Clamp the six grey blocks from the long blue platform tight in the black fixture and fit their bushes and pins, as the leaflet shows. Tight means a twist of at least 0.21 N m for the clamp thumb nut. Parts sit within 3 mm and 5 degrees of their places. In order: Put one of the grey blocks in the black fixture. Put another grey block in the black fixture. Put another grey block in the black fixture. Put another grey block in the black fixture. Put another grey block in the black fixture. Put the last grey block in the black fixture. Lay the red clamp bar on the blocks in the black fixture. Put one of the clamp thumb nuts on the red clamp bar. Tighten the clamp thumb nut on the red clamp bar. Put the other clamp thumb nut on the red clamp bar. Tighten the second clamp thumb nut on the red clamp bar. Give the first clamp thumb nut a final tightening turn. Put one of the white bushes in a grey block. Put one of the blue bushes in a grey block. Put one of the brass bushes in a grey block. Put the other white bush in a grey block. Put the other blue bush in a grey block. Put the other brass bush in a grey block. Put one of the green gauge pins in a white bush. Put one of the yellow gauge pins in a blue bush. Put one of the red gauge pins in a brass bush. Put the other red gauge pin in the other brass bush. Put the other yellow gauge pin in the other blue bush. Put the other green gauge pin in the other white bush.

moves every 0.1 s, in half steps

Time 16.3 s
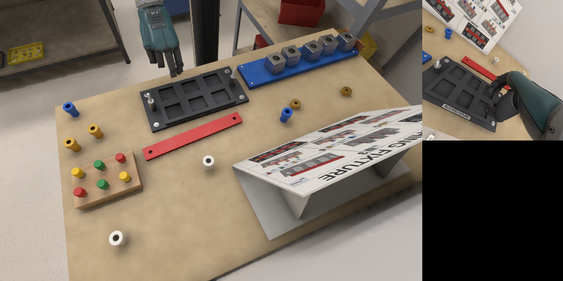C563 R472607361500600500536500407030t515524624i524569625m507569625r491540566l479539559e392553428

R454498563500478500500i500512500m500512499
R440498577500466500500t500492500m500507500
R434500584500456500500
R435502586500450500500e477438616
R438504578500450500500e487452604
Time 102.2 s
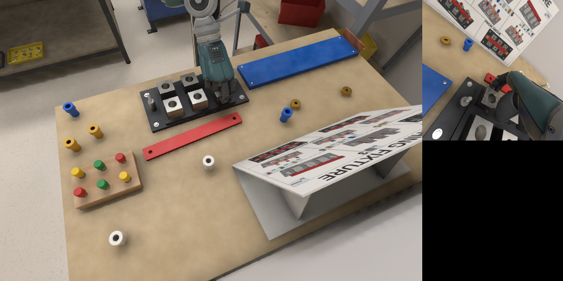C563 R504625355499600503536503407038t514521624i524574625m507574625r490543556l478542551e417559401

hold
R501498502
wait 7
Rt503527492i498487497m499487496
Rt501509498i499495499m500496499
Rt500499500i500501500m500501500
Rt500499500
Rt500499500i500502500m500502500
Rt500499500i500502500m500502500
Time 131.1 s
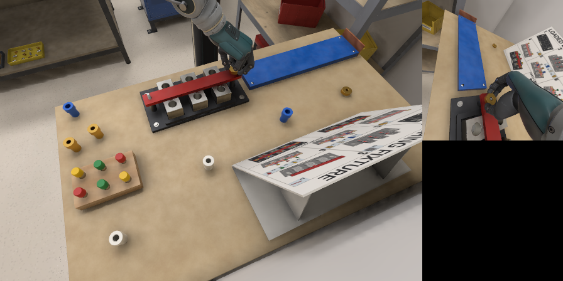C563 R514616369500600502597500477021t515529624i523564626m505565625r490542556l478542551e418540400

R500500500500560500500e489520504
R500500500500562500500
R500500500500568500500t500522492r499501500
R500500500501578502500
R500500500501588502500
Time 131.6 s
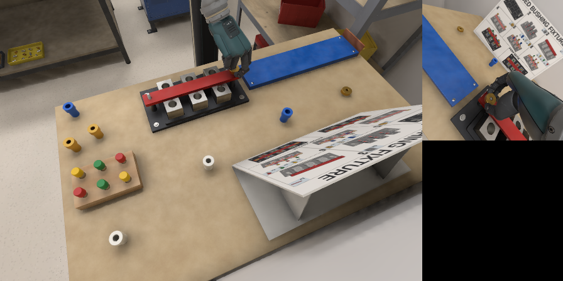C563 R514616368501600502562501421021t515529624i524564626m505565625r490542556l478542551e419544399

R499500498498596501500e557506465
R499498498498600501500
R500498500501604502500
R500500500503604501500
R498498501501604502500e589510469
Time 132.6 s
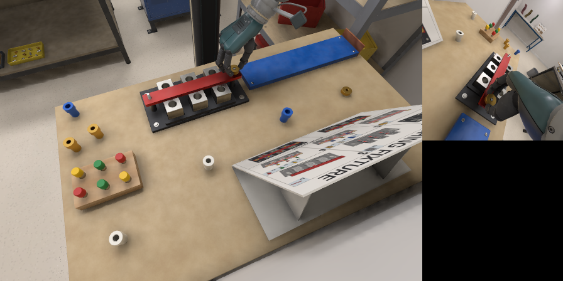C563 R514616368501600501407501463021t513527624i523562625m505565625r490543556l478542551e457554385

R500498504501546502500
R500498504500516500500
Re529400502
R500498504502500499500
hold
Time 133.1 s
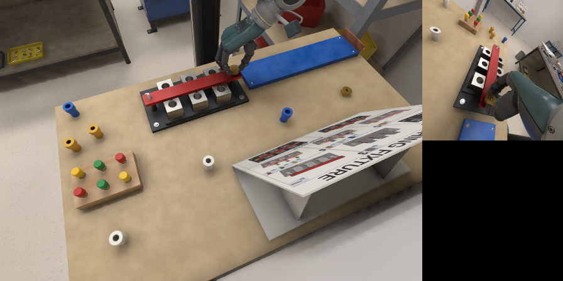C563 R513616368501600500401501483021t513527624i523562625m505565625r490543556l478542551e460554385

hold
Rt504523493
Rt503518495i499494498m501492497e502488499
Rt501506499i500498499m500497499
Rt499500500i500501500m500501500
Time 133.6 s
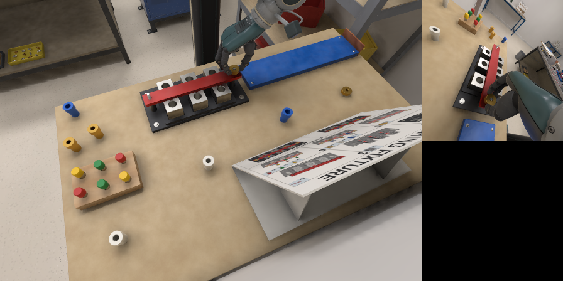C563 R513616368500600501401501483023t513526624i524563625m506565625r490543556l478542551e460552385

Rt499499500i500501500m499501500
Rt499499500i500502500m500502500
Rt499499499i500503500m500503500
Rt500495499i500507500m500506500r500499501l500499501
Rt501494500i500507500r500499504l500500503
Rt502496500i500506500m500504500l500499504
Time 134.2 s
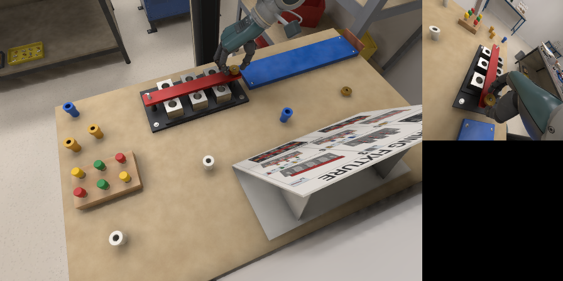C563 R513616368501600501401501483034t513521624i524570625m505571625r490542557l478542552e460552385

Rt502500501m501502500r500499507l501498506
R501498502500494500500
R501498502500468500500r500499505l501499502e493478498
R501500502498438501500l500500502
R501498504498416501500
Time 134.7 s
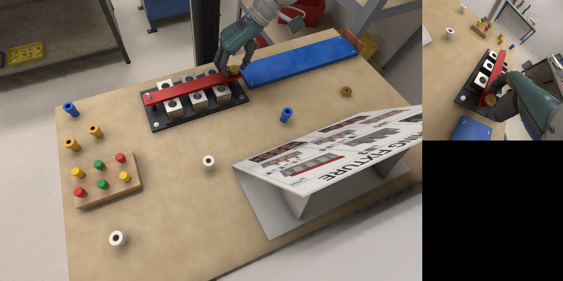C563 R513616368500600501408501460037t515521625i524573625m506573625r490540565l478540558e458549385

R501498504500402500500e447474508
R501498502500398500500
R501498502497398499500l501499501
R501500504497398499500e413484525
R501498504500398500500
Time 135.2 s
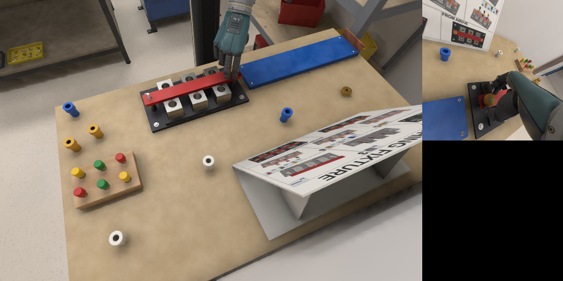C563 R513616368500600501469501405037t515521625i524573625m506573625r490540566l478539560e440543389

R501498504500398500500
R501498502499398498500e412498543
R499500503499404498500
R501498502499412498500e449490533
R501498502499422498500
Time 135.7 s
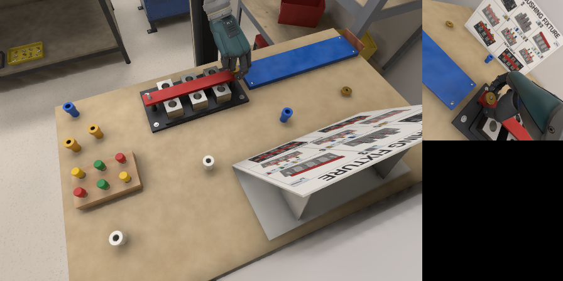C563 R513617368499600501564501423037t515521625i524573625m506573625r490540566l479539560e420541399

R500498500499434498500
R500498500501440497500
R502498499500442500500
R502498499500442500500e497512499
R501498502500442500500
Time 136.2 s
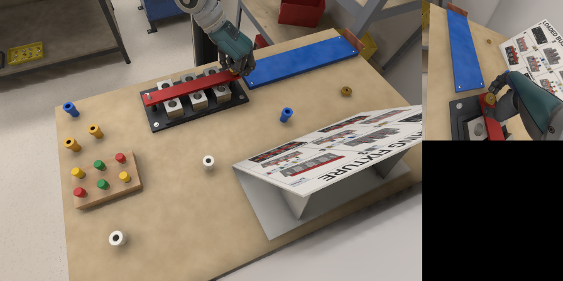C563 R514616368500600501596501471037t515521625i524573625m506573625r490540566l479539560e418540400

R499500503500442500500
R501498504499434498500
R503498503499422498500
R503500503500414500500
R501500504500406500500e563520464
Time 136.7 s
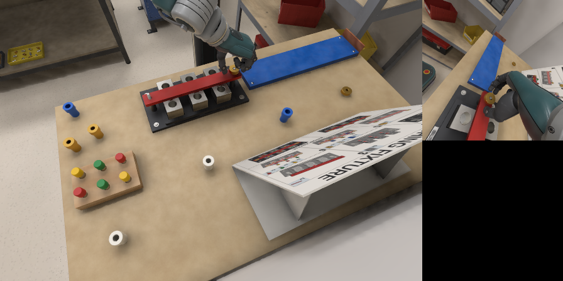C563 R513616368500600501593499536037t515521625i524573625m506573625r490540566l479539560e424548396

R501498502498400501500
R501498502498398501500
R501500504499396503500e591506469
R501500502499396503500
R501498502499400503500e588494478
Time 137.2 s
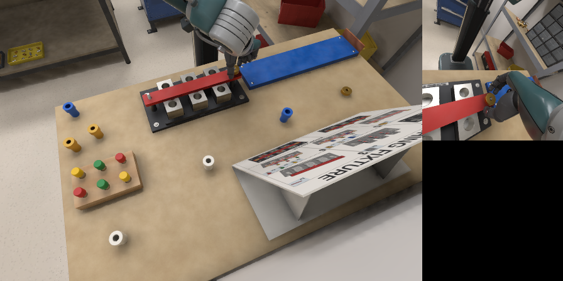C563 R514616368501600501525499597037t515521625i524573625m506573625r490540566l479539560e446551387

R501500502499410503500
R500498500498428501500
R500498500498460501500
hold
hold
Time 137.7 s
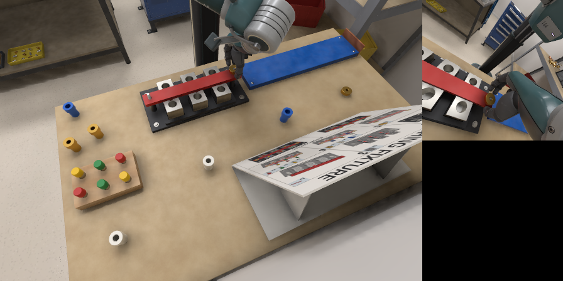C563 R514616368501600502474499596037t515521625i524573625m506573625r490540566l479539560e457550385

R499500503499500503500
hold
Rt500505500i500496500m500496500
Rt500506500i500491500m500490500
Rt500506500i500490500m500495500
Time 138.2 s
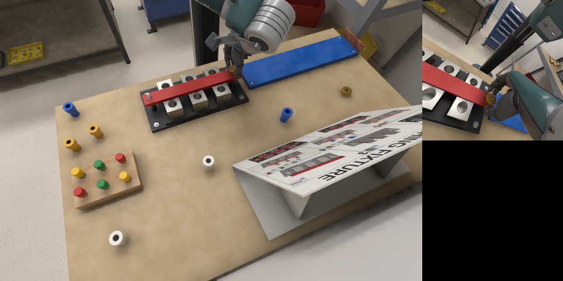C563 R513616368500600501474499596030t515524625i524569625m506569625r490540566l479539560e457550385

Rt500506500i500495500m500495500
Rt500503499m500498499
Rt501510497i499496499m500494498r500500499l500500499
Rt502518494i499491497m499490496r500500497l501500497
Rt502523492i498489496m499487495
R501498504500510500500t502521493r500500497
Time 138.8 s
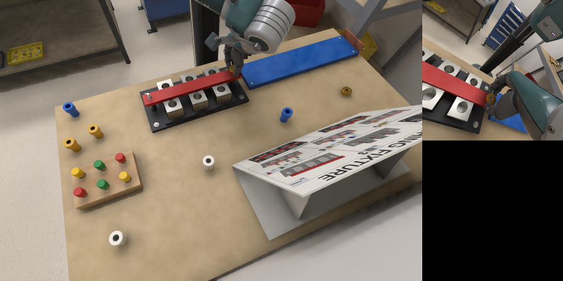C563 R513616368500600501474499596022t515529624i524564625m506567625r490540563l479539558e458550385

R501498504500538500500t502521493i498489497m500487495r500500497l501500497e479498502
R501498504499568498500
R501498504497588499500r500500497
R501498504500598500500t501521493r500501497l500500498e421502518
R503498503500602500500
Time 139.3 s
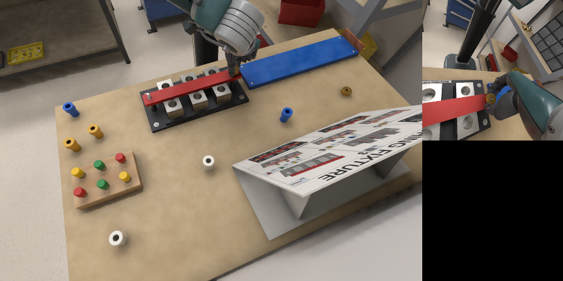C563 R513616368500600501536499593022t515529624i523564625m507566625r490540560l479539554e444550388

R503498501499604498500e411496531
R503498501499604498500r500501498l500501498
R503498501499602498500
R500500500499600498500
R502498499499594498500r500501499l500501499
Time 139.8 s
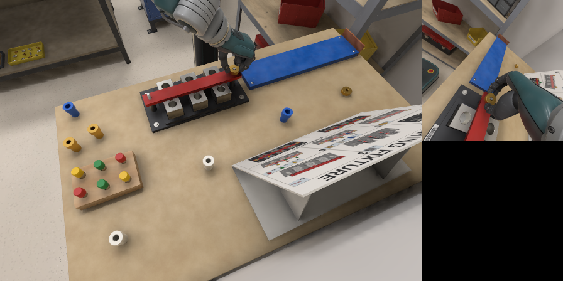C563 R514616369500600501597500525021t515529624i524564625m507566625r490541557l479540552e422548397

R502498499500580500500e475448518
R500500500498566501500
R500500500498560501500r499501499l500501500
R500500500500558500500e490492508
R500500500500560500500e490522506
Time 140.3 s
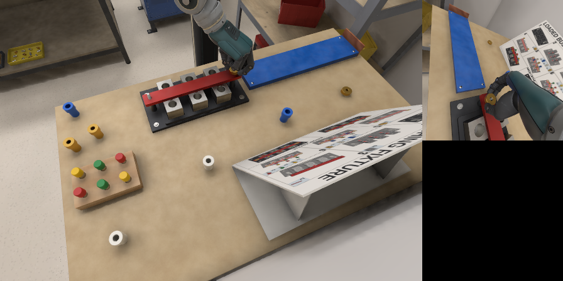C563 R514616369500600501594500467021t515528624i524564625m507566625r490542556l478541551e418539400

R500498500500562500500
R500500500500564500500
R500500500498574501500
R500500500499586503500
R500500500500596500500e557506465
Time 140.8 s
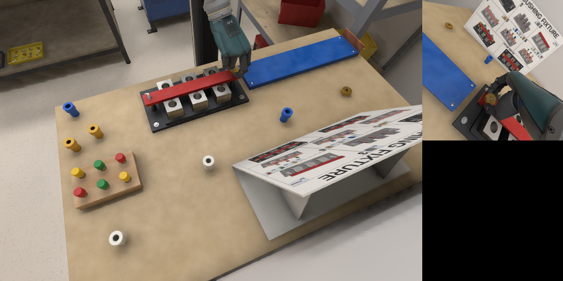C563 R514617368500600501550501413021t516528624i524564625m507566625r489543556l478542551e421545397

R499498498500602500500
R500498500501604502500
R498500501501604502500e593510463
R498498501501604502500
R498498501501602502500e583516476
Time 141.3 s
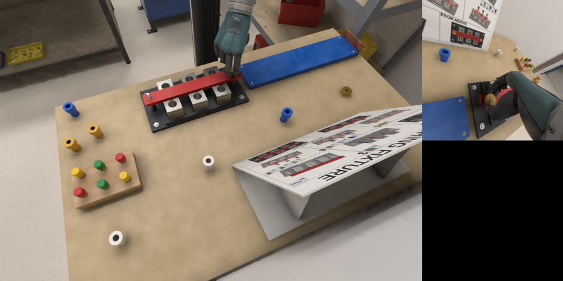C563 R514616368501600501467501406022t516527624i523563625m507565625r489543556l478542551e444547388

R499500503503602501500t500523493m499490496
R500500504503602501500
R498500505503594501500
R498498505501580502500
R500498504501550502500
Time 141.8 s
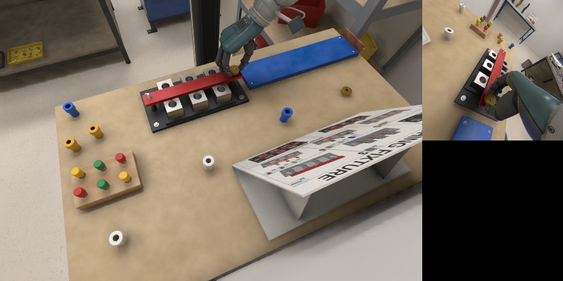C563 R513616368501600501403501475022t514527624i523563625m506565625r489543556l478542551e459554385

hold
hold
Rt502519495i499493498m500491497e502488499
Rt501507498i500497499m500497499
Rt500499500i500501500m500501500
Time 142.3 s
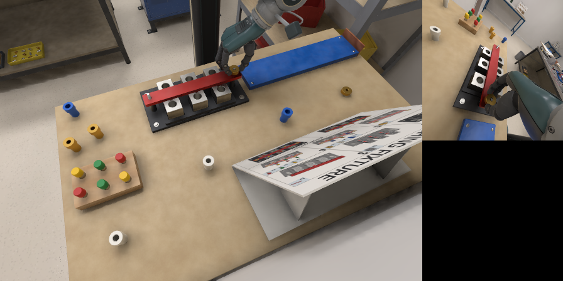C563 R513616368500600501401500483022t514527624i524563625m506565625r489543556l478542551e460552385

Rm500501500
Rt500499500i499502500m500502500
Rt499499500i500502500m500503500
Rt500496500i500506500m500505500r500500501l500500501
Rt500494500i500508500m500505500r500500503l501498503
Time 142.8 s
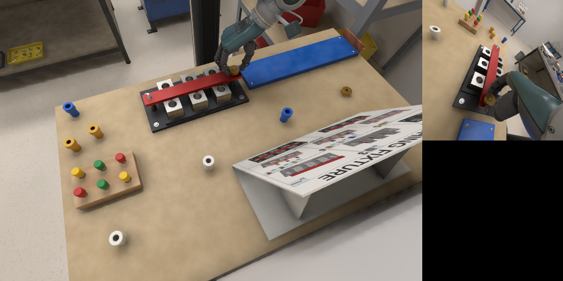C563 R513616368500600501402500483028t514524625i523566625m506568625r489543556l478542551e460552385

Rt501496500i500506500r500499503l501498505
Rt501499500r500498507l501499503
R501498502500496500500r500499504l500500502
R501498502500472500500r500501504l500500502e489480500
R501500502499442498500r500500502
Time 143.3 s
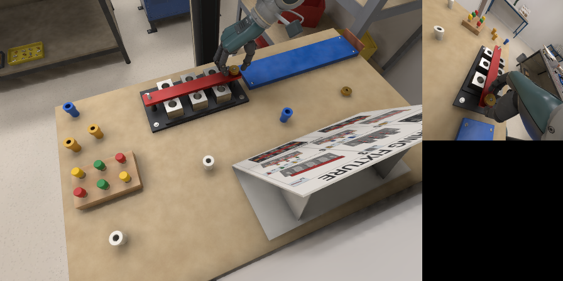C563 R513616368500600501403501474037t515521625i524572625m506573626r490541563l478540556e460551385

R501498504499418498500r500500502
R500498504498404501500l501500502e449470507
R501498502498398501500r500500501
R501500504498398501500r500499501
R501500504500398500500l500500501e411486524
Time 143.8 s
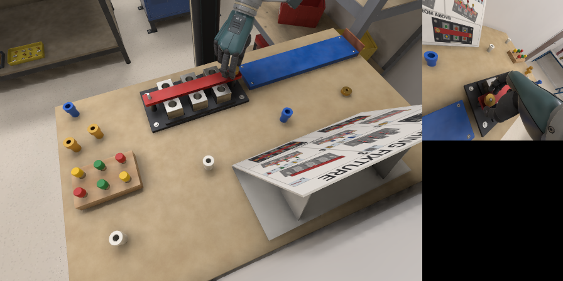C563 R513617368500600501458501409037t515521625i524572625m506573626r490541565l479540559e445544388

R501498502499398498500r500499501
R501498502499398498500e406492539
R500500504500398500500
R501498504499404498500e425490540
R501498502499410498500
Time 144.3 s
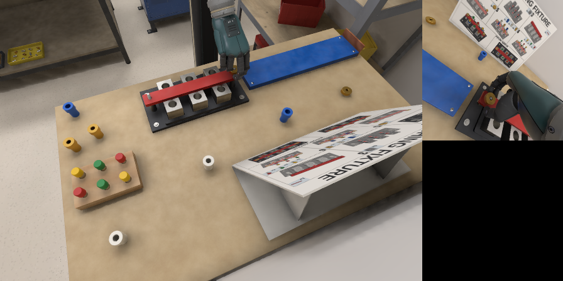C563 R513617368499600502549502413037t515521625i524572625m506573626r490540566l478539559e423541397

R500498500499420498500
R500500500499432498500
R500498500499440498500
R500498500500444500500
R502498499500444500500e499514498
